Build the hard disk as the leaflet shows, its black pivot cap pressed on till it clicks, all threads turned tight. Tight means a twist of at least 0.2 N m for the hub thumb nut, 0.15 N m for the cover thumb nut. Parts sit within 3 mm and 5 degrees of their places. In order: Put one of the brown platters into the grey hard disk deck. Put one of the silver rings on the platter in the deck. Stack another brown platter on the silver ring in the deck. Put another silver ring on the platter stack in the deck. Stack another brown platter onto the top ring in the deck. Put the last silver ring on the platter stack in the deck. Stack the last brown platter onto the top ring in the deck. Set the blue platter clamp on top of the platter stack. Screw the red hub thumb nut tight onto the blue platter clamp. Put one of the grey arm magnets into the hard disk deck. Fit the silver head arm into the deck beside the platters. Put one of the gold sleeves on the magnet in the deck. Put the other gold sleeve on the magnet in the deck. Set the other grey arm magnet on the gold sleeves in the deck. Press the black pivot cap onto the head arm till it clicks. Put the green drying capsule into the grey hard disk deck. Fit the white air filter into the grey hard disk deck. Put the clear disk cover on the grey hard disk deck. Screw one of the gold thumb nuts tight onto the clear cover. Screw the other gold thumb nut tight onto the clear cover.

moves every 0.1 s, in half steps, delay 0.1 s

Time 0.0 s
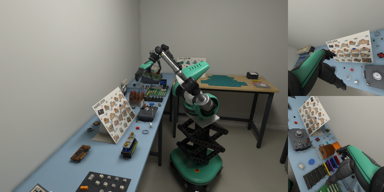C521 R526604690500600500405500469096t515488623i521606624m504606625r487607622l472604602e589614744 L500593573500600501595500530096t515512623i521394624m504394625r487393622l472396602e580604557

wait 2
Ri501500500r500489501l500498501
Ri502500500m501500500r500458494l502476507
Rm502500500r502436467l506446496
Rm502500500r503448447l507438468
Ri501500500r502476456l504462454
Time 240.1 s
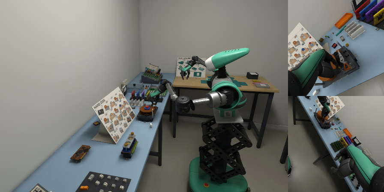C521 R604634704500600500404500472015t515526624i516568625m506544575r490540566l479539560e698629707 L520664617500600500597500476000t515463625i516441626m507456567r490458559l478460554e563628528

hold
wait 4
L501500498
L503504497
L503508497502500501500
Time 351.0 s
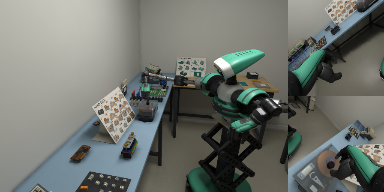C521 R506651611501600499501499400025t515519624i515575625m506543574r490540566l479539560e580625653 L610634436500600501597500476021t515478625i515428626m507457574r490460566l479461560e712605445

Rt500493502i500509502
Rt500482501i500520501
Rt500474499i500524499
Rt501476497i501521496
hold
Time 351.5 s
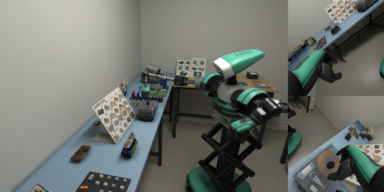C521 R506651611501600499501499400057t514499625i515598626m506544574r490540566l479539560e580625653 L610634436500600501597500476021t515478625i515428626m507457574r490460566l479461560e712605445

hold
hold
hold
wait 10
R493484517500512500500t499509501i499498500
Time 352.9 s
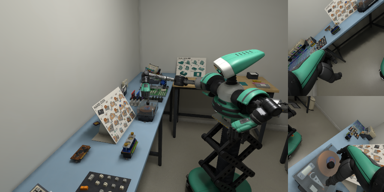C521 R506651611501600499501499400069t515488623i516601625m506544574r490540566l479539560e580625653 L610634436500600501597500476021t515478625i515428626m507457574r490460566l479461560e712605445

R483468539500524500500t499514501i499492500
R468470568500538500500t500515499i500490500
R455484589502548501500t500513493i500493499
R451514596502554501500t501514485i500492491
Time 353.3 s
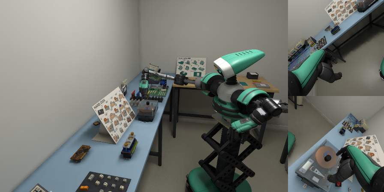C521 R501646622501600499480499402049t515503623i515591626m506544574r490540566l479539560e580623654 L610634436500600501597500476021t515478625i515428626m507457574r490460566l479461560e712605445

R455546591502554501500t501511485i500489484
R463576577501554502500t501510489i501490483
R471594563501556502500i501491490
R481606544502556501500t500505498i500501501e538518534
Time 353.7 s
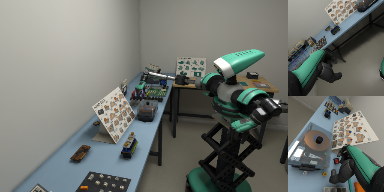C521 R492658639501600499443500418028t516518607i516578609m506544574r490540566l479539560e583625657 L610634436500600501597500476021t515478625i515428626m507457574r490460566l479461560e712605445

R488610528502554501500t501506498i500499502m500500499r500500499l500500499
R494596513501546502500t500503500i500498499m499500500r500501500l501500500
R497574503501534502500i500498496m500500501
R500546500499520502500t500500501i500499498m500500501l500500501
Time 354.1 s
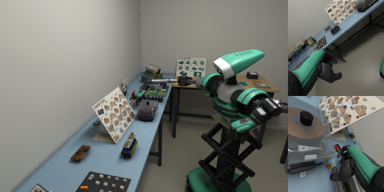C521 R490679645501600500418501443021t517523606i516575609m506544574r490540566l479539559e591628663 L610634436500600501597500476021t515478625i515428626m507457574r490460566l479461560e712605445

R500522500i500496499
R500508500t500499499i501496499m500500499r500500499l500500499
Rt500503499i501492498m500500497r500500497l500500498
Rt500499500i500499500m500500499r500499500l501500500
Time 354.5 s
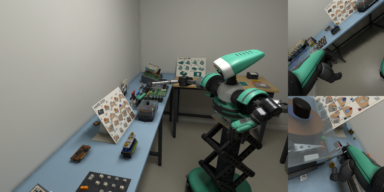C521 R489683645500600500414500448020t517523606i517572607m506544574r490541566l479539559e592630664 L610634436500600501597500476021t515478625i515428626m507457574r490460566l479461560e712605445

Rt500503500i500497500m500500499r500500499l500500499
Rt500499500i499502501m500500502r500500502l500500501
Rt500499500i500501501m500500501
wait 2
R501522504
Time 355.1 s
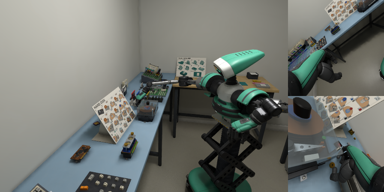C521 R489683645500600500414500448019t517523606i517571608m506543574r490540566l478539559e592630664 L610634436500600501597500476021t515478625i515428626m507457574r490460566l479461560e712605445

R500542506
R501542504
R499530502
R500516500502500501500
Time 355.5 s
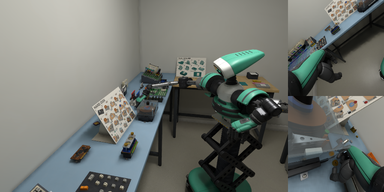C521 R489691646500600500414500448019t517523606i517571608m506543574r490540566l478539559e592631664 L610634436500600501597500476021t515478625i515428626m507457574r490460566l479461560e712605445

hold
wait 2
Rt501502500i500498500
Rt501505500i500495500
hold
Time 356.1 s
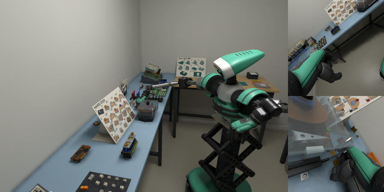C521 R489692646500600500414500448019t517523606i517570607m506543574r490540566l478539559e592632663 L610634436500600501597500476021t515478625i515428626m507457574r490460566l479461560e712605445

Ri500495500
Rt500502500i501496500
Ri501496500
Rt500502500i500496501
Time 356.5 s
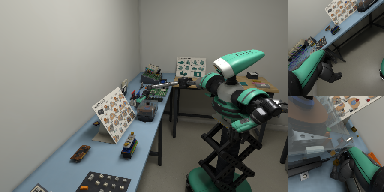C521 R489692646500600500414500448011t517528606i518565607m506543574r490540566l478539559e592632663 L610634436500600501597500476021t515478625i515428626m507457574r490460566l479461560e712605445

Rt500503500i500496501
Rt500500499i500499500
Rt500502498i500498498m500500498r500500498l501500499
Rt501504498i501497497m500500497r500500497l501500497
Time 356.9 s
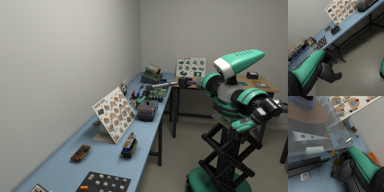C521 R489692646500600500414500448009t517529607i518562608m506543574r490540566l478539559e592632663 L610634436500600501597500476021t515478625i515428626m507457574r490460566l479461560e712605445

Rt500502499i500498499m500500497
Rt500501500m500500497r500500497
Rm500500497r500500497l500501498
hold
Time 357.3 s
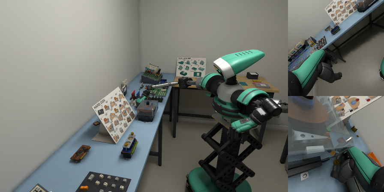C521 R489692646500600500414500448008t518530606i518562607m506543571r490540563l479539557e592632663 L610634436500600501597500476021t515478625i515428626m507457574r490460566l479461560e712605445

Rr500501498
hold
hold
R498502499
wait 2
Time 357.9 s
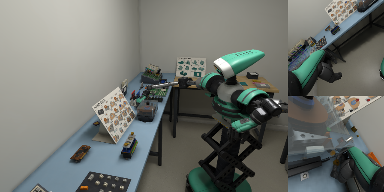C521 R489692646500600500414500448008t518530606i518562607m506543568r490541560l479540555e592632663 L610634436500600501597500476021t515478625i515428626m507457574r490460566l479461560e712605445

Rt500502499i501497499m500500499
Rr499500499l500500499
Ri501496499m500501498r499501498l500501498
Rt499503499m500501498
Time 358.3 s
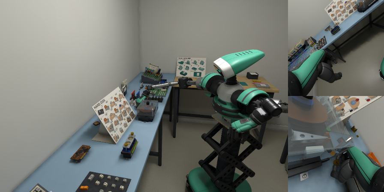C521 R489692646500600500414500448008t518530606i518562607m506543568r490541560l479540555e591632663 L610634436500600501597500476021t515478625i515428626m507457574r490460566l479461560e712605445

Rm500500497r500501498l500501498
Rm500500497r500501498l500501498
R500500500r500501498
R500490500
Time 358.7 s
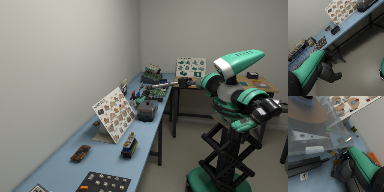C521 R489692646500600500414500448008t517530606i518562607m506544564r490542557l478542552e591632663 L610634436500600501597500476021t515478625i515428626m507457574r490460566l479461560e712605445

R498474499500498500500t500502499m500501499
R494446500500490500500t500500499i500497499m500500501l501499500
R488422499500478500500m500500502r500499502l501499502
R481402488500464500500m500499503
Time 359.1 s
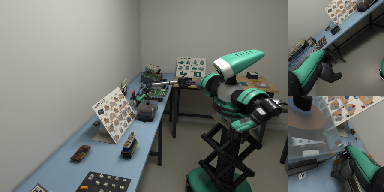C521 R488684646500600501417500444008t517530606i518563608m506545564r490543557l478541552e591631663 L610634436500600500597500476021t515478625i515428626m507457574r490460566l479461560e712605445

R478392477501456498500m500500503r500499503
R484392456501452498500
R494400434500450500500
R509420413500450500500t500502499e461464455
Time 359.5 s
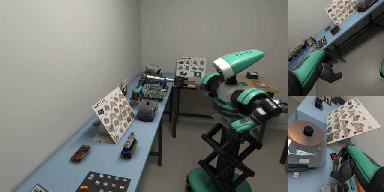C521 R485662639500600500440500420008t517530606i518562608m506544567r490541560l479541554e580627653 L610634436500600500597500476021t515478625i515428626m507457574r490460566l479461560e712605445

R523440398501450498500t500501500m500500499r500500499
R537462392501450498500m500499500
R547480389500450500500r500501500
R558498394498452499500t500501499
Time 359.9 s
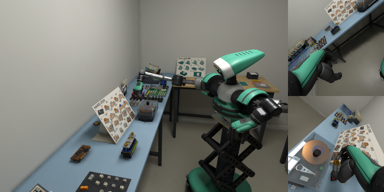C521 R490650617499600501474501404008t517530607i518562608m506544567r490541559l479541554e574622646 L610634436500600500597500476021t515478625i515428626m507457574r490460566l479461560e712605445

R565512398499452498500t500502499i500496498m500501499r500500499
R570524402499452498500i501495498m500501498l500500499e501518498
R569530405499452498500t500503499r500500498
R560528424498460499500m500500497r500501498l500501498
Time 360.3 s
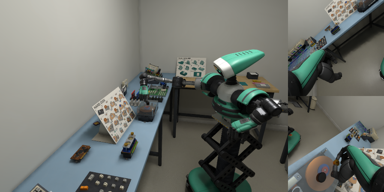C521 R504653595499600501510501400008t517530607i518562608m506544566r490542559l478541553e574626645 L610634436500600501597500476021t515478625i515428626m507457574r490460566l479461560e712605445

R546524442498470499500t500503498
R525516470499484498500r500501498
R509512490499494498500t500502499
Rt500500499i500497498m500500501r499500500l501499501
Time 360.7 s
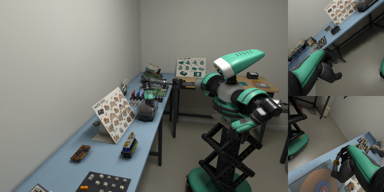C521 R512657585500600500528500404008t517530606i518562608m506544563r490543556l478542551e573629644 L610634436500600501597500476021t515478625i515428626m507457574r490460566l479461560e712605445

R500504500m500500503r500499502l501499502
R500500500r500499503
Rm500500503l500499502
hold
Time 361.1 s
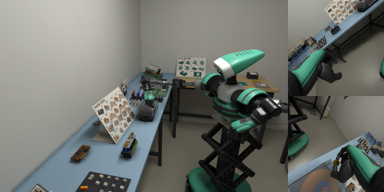C521 R512658585500600500528500404009t517530606i518562607m506544566r490542559l479541553e573630644 L610634436500600501597500476021t515478625i515428626m507457574r490460566l479461560e712605445

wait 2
R502502501
R504506501
R506508502
R508508502498500501500t500501500m500500501r500500501l501500501
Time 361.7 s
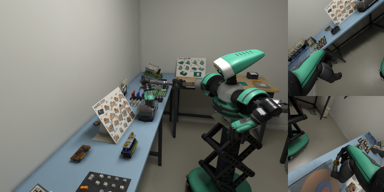C521 R513659585500600500528500404009t517530606i518562607m506544567r490542559l478540554e574630644 L610634436500600501597500476021t515478625i515428626m507457574r490460566l479461560e712605445

R508508502
R508508502
R506508502
R504508501
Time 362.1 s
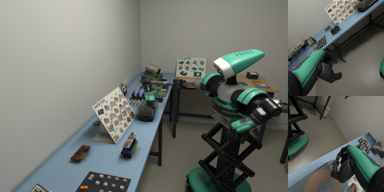C521 R514661586499600499528499404009t517530607i518562607m506544568r490542560l479540555e575631646 L610634436500600501597500476021t515478625i515428626m507457574r490460566l479461560e712605445

R502506501
R502506501
R502506501
R500506500
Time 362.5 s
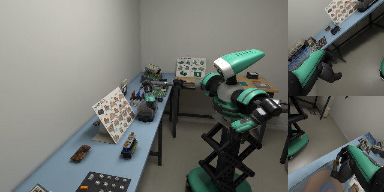C521 R515663586500600499528499404009t517530607i518562607m506544568r490542560l479540555e576632647 L610634436500600501597500476021t515478625i515428626m507457574r490460566l479461560e712605445

R500506500
R500510500
R500510500
R500498500
